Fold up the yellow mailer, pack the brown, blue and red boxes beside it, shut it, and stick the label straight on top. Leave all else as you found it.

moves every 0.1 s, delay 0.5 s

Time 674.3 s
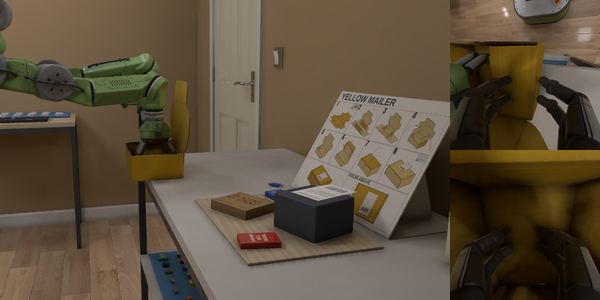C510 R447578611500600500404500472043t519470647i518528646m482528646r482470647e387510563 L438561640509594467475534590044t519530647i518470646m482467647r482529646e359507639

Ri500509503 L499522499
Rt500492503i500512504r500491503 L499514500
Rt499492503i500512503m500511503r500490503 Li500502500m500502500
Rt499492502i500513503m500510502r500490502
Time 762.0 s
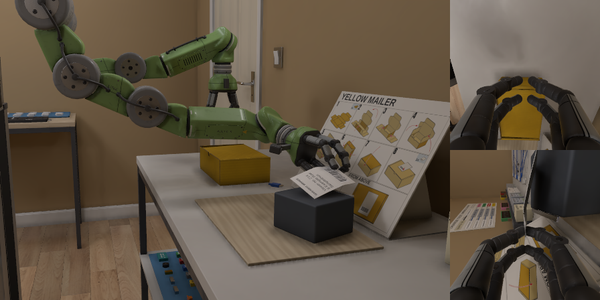C510 R562550499555526421485597521000t518495645i518505645m482504645r482495646e452522534 L499543641500600500596500529008t518512646i518488647m482488647r482512646e426501627

R503471517492482491500
R501469523492480490500
R499467527492478488500
R495464534493475486500
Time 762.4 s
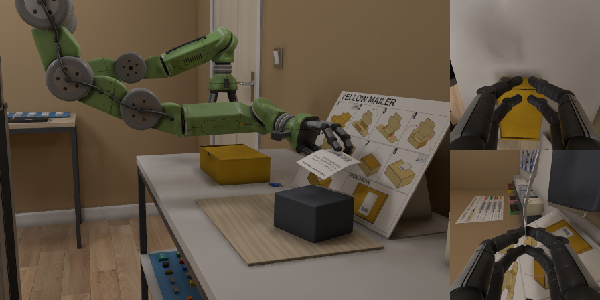C510 R565541502566517427488598513000t518495645i518505645m482504645r482495646e446526532 L499543641500600500596500529008t518512646i518488647m482488647r482512646e426501627

R490463539494472486500
R484464546496470485500
R479465550497468485500
R473469555499465486500
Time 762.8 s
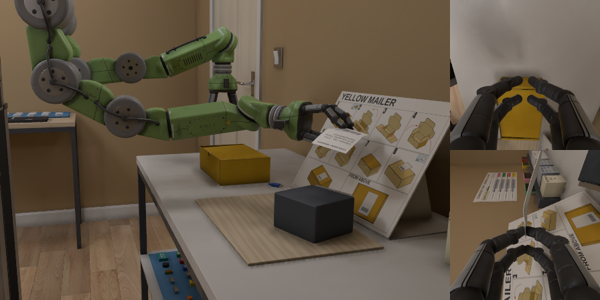C510 R567528510584501445499600501000t518495645i518505645m482504645r482495646e437530530 L499543641500600500596500529008t518512646i518488647m482488647r482512646e426501627

R469473558501463488500
R465480559502462490500
R462486559503461493500
R460494558502460497500
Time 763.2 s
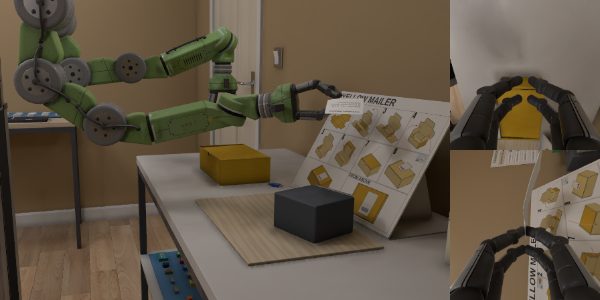C510 R563513528596481481519598497000t518495645i518505645m482504645r482495646e425535527 L499543641500600500596500529008t518512646i518488647m482488647r482512646e426501627

R460502556501460500500
R461511552500461503500
R462518549498461505500
R463525544495462507500
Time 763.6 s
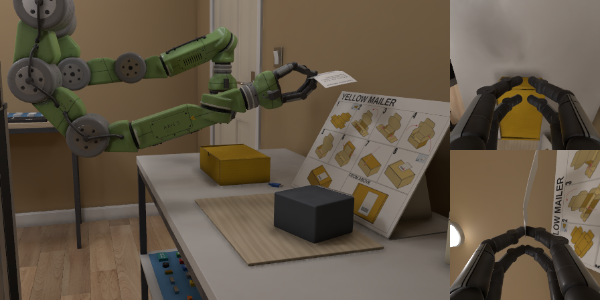C510 R551504552590467528531594512000t518495645i518505645m482504645r482495646e419542525 L499543641500600500596500529008t518512646i518488647m482488647r482512646e426501627

R464528537493464507500
R466532530491467507500
R467532524490470507500
R470533518489472506500
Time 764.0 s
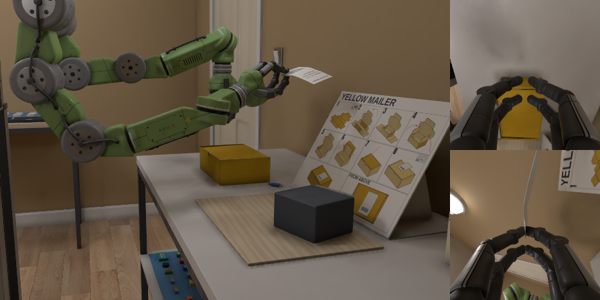C510 R534506576564467569519594527000t518495645i518505645m482504645r482495646e419542525 L499543641500600500596500529008t518512646i518488647m482488647r482512646e426501627

R472531512489474505500 L500500499
R476529506489477504500 L506501494
R478527502489479503500 L513502488
R481526500490482502500 L517503484
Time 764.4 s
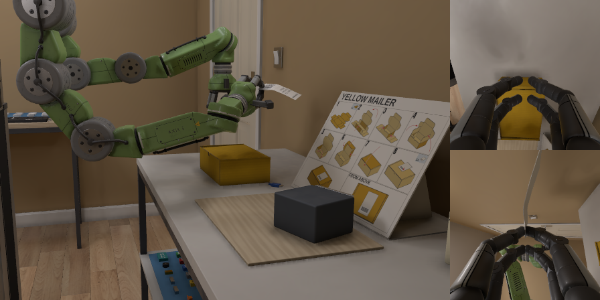C510 R519518591528479594498598522000t518495645i518505645m482504645r482495646e426541525 L499543641500600500596500529008t518512646i518488647m482488647r482512646e426501627

R483524498491484502500 L518503483
R485521496491485501500 L517503484
R487518495492486501500 L516502485
R492511497495491500500 L509501491
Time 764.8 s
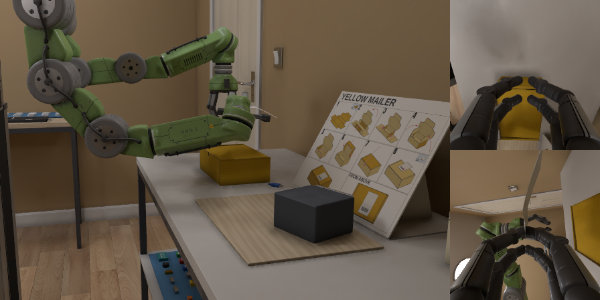C510 R508531596496494600487599505000t518495645i518505645m482504645r482495646e434539526 L501544639500600500596500529008t518512646i518488647m482488647r482512646e428501627

R496504499 L503500496
hold
hold
hold
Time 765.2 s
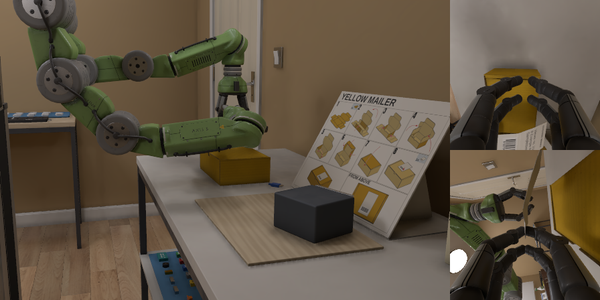C510 R501541594475505597486599491000t518495645i518505645m482504645r482495646e440537527 L509545633499600500596501529008t518512646i518488647m482488647r482512646e434499624

hold
R500501500
hold
hold
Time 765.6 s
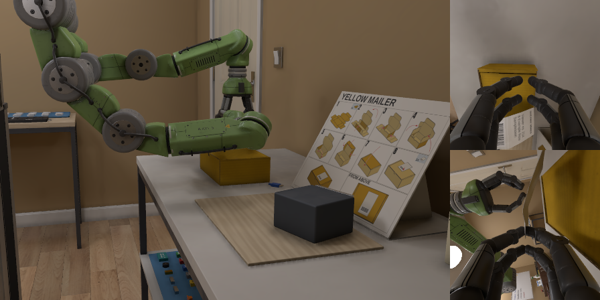C510 R499543594470508595486598487000t518495645i518505645m482504645r482495646e441536527 L511546631500600500596500529008t518512646i518488647m482488647r482512646e435499624

hold
R498505501 L503502486
R497511502 L508505472
R497513502 L510507464
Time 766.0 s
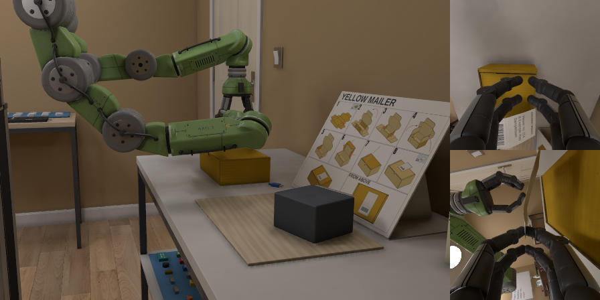C510 R499543594470508595486598487000t518495645i518505645m482504645r482495646e441536527 L511546631500600500596500529008t518512646i518488647m482488647r482512646e435499624

R497510501 L510506464
R498508501 L509507467
R497508501 L508508472
R497508502 L505511479
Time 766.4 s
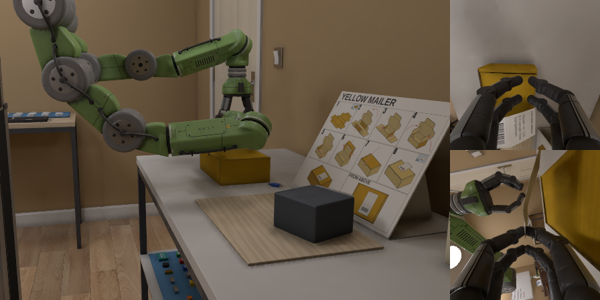C510 R499544594470508595486598487000t518495645i518505645m482504645r482495646e441536527 L512547627500600500596500529008t518512646i518488647m482488647r482512646e436498621

R497507502 L504513484
R498504501 L502515490
R499501500 L501516494
L499515498
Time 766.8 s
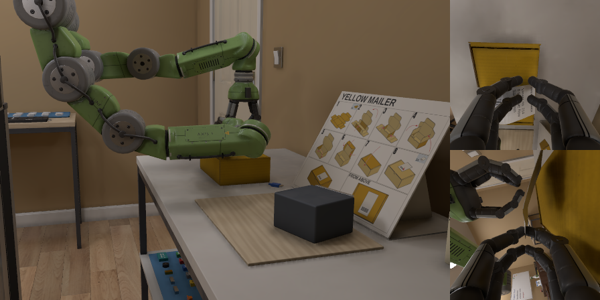C510 R498549594470508595486598487000t518495645i518505645m482504645r482495646e441537527 L516550613499600500596501529008t518512646i518488647m482488647r482512646e440497615

L498511499
L498510501
L498509500
Rt500530479i500457464 L498507501
